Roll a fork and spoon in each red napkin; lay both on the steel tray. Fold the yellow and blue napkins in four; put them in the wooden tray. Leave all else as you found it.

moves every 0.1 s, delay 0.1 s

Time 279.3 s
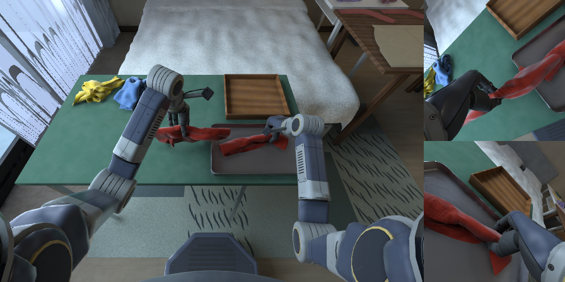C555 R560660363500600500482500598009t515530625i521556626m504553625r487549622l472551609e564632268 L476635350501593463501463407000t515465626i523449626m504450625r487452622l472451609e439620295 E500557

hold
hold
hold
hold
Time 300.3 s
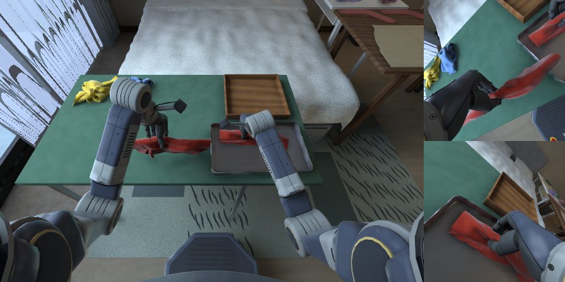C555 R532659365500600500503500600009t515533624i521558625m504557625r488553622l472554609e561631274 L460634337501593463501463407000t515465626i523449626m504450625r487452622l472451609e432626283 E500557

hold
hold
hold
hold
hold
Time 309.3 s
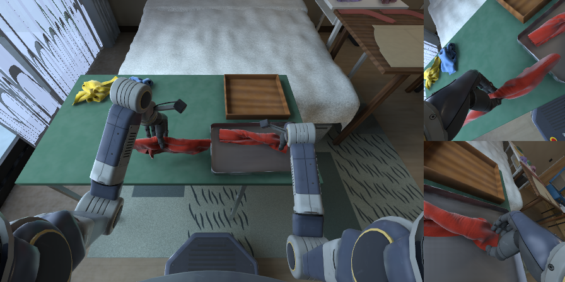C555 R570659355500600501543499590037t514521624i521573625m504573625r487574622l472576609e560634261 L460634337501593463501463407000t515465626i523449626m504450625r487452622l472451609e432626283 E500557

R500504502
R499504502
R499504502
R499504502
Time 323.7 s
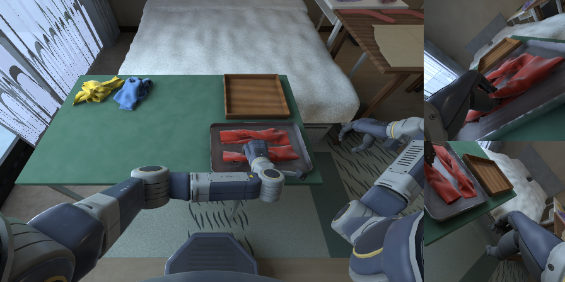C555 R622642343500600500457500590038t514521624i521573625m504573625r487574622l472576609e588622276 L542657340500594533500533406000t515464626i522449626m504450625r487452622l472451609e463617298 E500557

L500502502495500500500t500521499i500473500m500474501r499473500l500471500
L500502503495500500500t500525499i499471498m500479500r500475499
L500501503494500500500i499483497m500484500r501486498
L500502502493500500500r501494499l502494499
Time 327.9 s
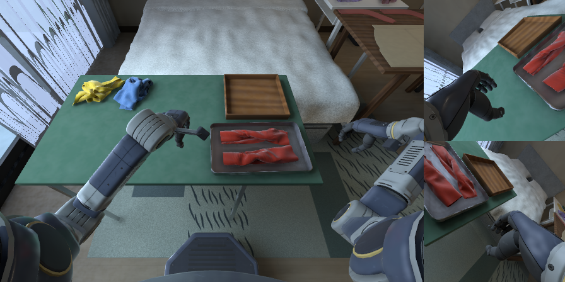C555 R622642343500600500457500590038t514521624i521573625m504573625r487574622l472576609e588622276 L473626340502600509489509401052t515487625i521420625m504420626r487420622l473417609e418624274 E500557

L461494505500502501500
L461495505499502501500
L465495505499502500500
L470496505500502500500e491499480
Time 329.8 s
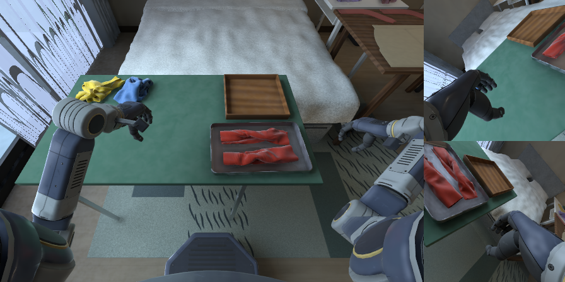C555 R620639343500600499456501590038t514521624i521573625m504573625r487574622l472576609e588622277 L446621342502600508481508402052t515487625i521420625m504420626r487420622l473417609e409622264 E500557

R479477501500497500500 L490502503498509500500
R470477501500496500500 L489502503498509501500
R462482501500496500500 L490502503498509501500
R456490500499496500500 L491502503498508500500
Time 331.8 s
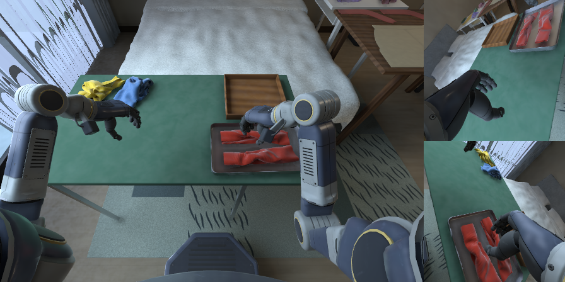C555 R531624337501600499435501576038t514521624i521573625m504573625r487574622l472576609e566630276 L433624342500600500436500423052t515487625i521420625m504420626r487420622l473417609e399614265 E500557

hold
hold
hold
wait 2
B502505500
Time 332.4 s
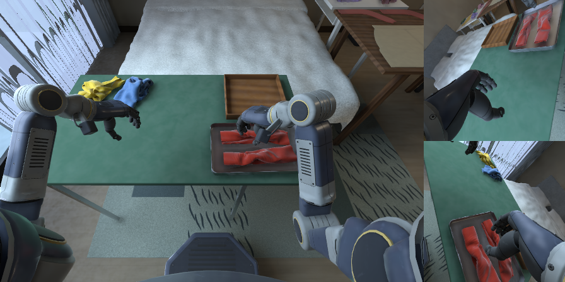C555 R530624337500600499435501576038t514521624i521573625m504573625r487574622l472576609e566630276 L432624342500600500436500423052t515487625i521420625m504420626r487420622l473417609e399614265 E500557

B507515500
B512526499
B516536499
B520544499
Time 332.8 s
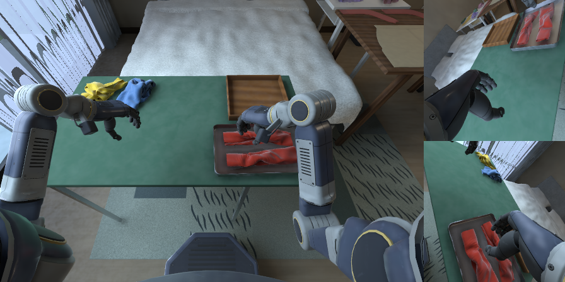C555 R529624338500600500435500576038t514521624i521573625m504573625r487574622l472576609e562630278 L432623342499600500436500423052t515487625i521420625m504420626r487420622l473417609e395614267 E500557

B523550500
L499501502 B525555500
B526558499
B527560499
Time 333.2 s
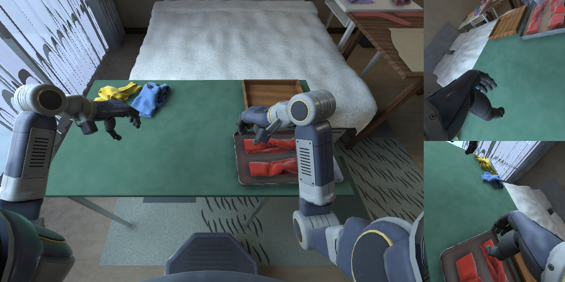C555 R530624338500600499435501576038t514521624i521573625m504573625r487574622l472576609e562630278 L432624342500600500436500423052t515487625i521420625m504420626r487420622l473417609e395614267 E500557

B527559499
B526557499
B523552499
B520546499
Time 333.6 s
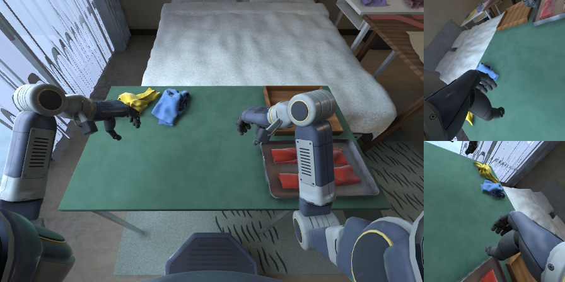C556 R530624337501600499435501576038t514521624i521573625m504573625r487574622l472576609e564630277 L433624342500600500436500423052t515487625i521420625m504420626r487420622l473417609e397614266 E500557

B517538500
B513529500
B509519500
B504508499
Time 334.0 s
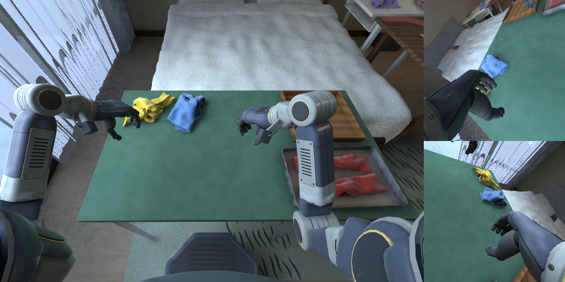C556 R531624337501600499435501576038t514521624i521573625m504573625r487574622l472576609e567630276 L433624342500600500436500423052t515487625i521420625m504420626r487420622l473417609e400614265 E500557

hold
hold
hold
hold
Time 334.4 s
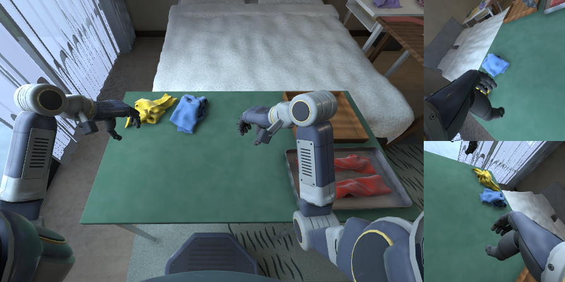C555 R530624337500600499435500576038t514521624i521573625m504573625r487574622l472576609e565630276 L432623342500600500436500423052t515487625i521420625m504420626r487420622l473417609e399614265 E500557

hold
hold
hold
hold
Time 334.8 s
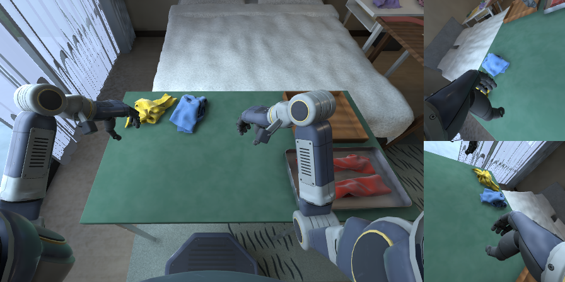C555 R530624337500600499435501576038t514521624i521573625m504573625r487574622l472576609e566630276 L432624342500600500436500423052t515487625i521420625m504420626r487420622l473417609e399614265 E500557

Li500499500
Lt500504501i499494501m500509496r501503499
Lt500513501i497485501m500526483r501521490l502513499
Lt500521499i495481499m501534464r502536472l505535487
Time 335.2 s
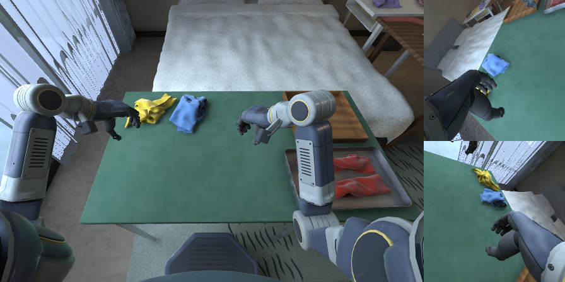C555 R530624337500600499435501576038t514521624i521573625m504573625r487574622l472576609e566630276 L432624342500600500436500423054t515489625i520416626m504425623r488422621l473418609e399614265 E500557

Lt500520497i495482497m502525458r502534457l507543465
Lm502511469r502517457l504527457
Lm501501487r501504474l501507467
Lm500500495l499498486
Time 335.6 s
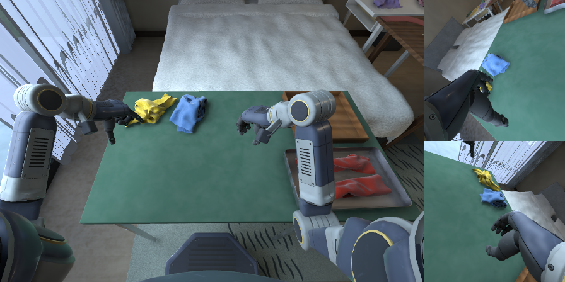C555 R530624337500600499435501576038t514521624i521573625m504573625r487574622l472576609e566630276 L432624342500600500436500423070t515511623i515395624m506457578r490460572l479462570e399614265 E500557

Lm500500497l501500497
Lr500500498l501500498
L501502503t500488502i500510502l501500497
L504504506500502500500t500481502i500517502r500500499l500500497
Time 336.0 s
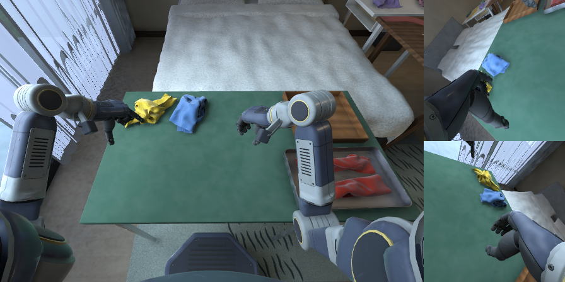C555 R530624337500600499435501576038t514521624i521573625m504573625r487574622l472576609e566630276 L432624342500600500436500423068t515510623i515397624m506456574r490460566l479461561e399614265 E500557

L508506509500504500500i500515501
L512509513499505501500t500488500i500511500
L515511517499507501500t500488500i500510500
L519513520500509500500t500487500i500511500
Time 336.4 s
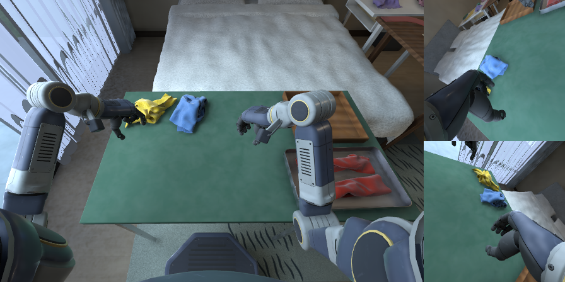C555 R530624337500600499435501576038t514521624i521573625m504573625r487574622l472576609e566630276 L437627347499600499430498428039t515490624i515416626m506456574r490460566l479461560e400612270 E500557

L521515522500510500500t500489500i500511500
L522516523499510501500t500491500i500511500
L521515523499510501500t501498499i501506499
L521515523500510500500t502483496i502519495m500500498r500500498l500500498
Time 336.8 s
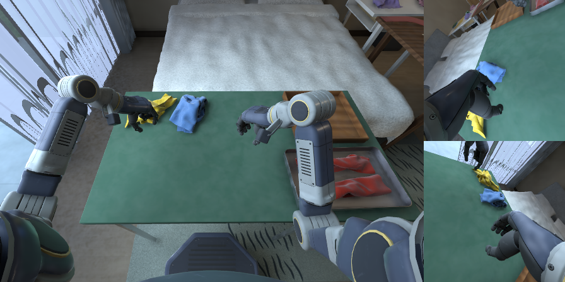C555 R530624337500600499435501576038t514521624i521573625m504573625r487574622l472576609e566630276 L446633355497600498420497440021t515478624i515429625m506457574r490460566l479461560e402610281 E500557

L521516523500510500500t501500500i500502500m500500501r500500501l501500500
L520518522500510501500t501487497i501513497m500500499r500500499l500500499
L518520521500510501500t499504501i499495501m500500501r500500501l500500501
L515524520499510501500t499504501i499494501
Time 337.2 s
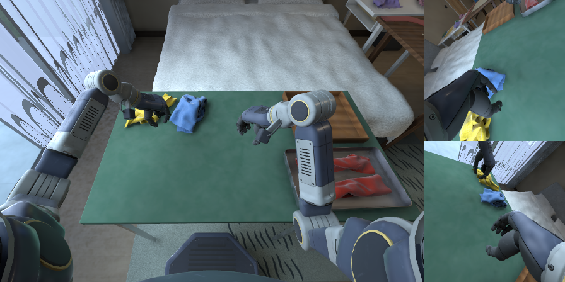C555 R530624337500600499435501576038t514521624i521573625m504573625r487574622l472576609e566630276 L454640364496600498412496453005t516468622i516440623m506457573r490460565l479461559e407607291 E500557

L512526519499509501500
L510525517500508500500e503500504
L508521516500507500500
L506518512500506501500
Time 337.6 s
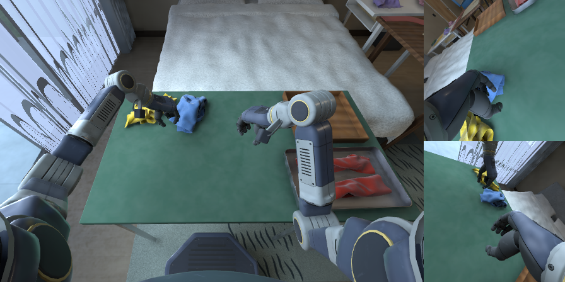C555 R530623337500600499435501576038t514521624i521573625m504573625r487574622l472576609e566630276 L459649371495600498407495464017t515475624i515431625m506457574r490460566l479461560e412605298 E500557

L504513509500504501500
L502507507500502500500
hold
L500503503
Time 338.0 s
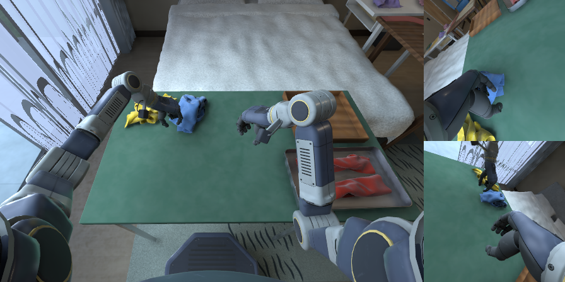C555 R530623337500600499435501576038t514521624i521573625m504573625r487574622l472576609e566630276 L460652372495600498406494468017t515476624i515431625m506457574r490460566l479461560e414604300 E500557

hold
hold
hold
L500504504
L500506504
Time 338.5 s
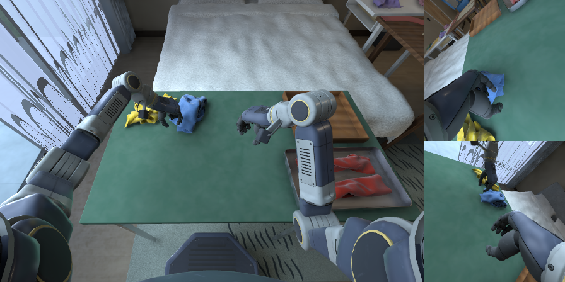C555 R530623337500600499435501576038t514521624i521573625m504573625r487574622l472576609e566630276 L460652372495600498406494467017t515476624i515431625m506457574r490460566l479461560e414604300 E500557

L500508503
L500510503
L500512503
L501512503
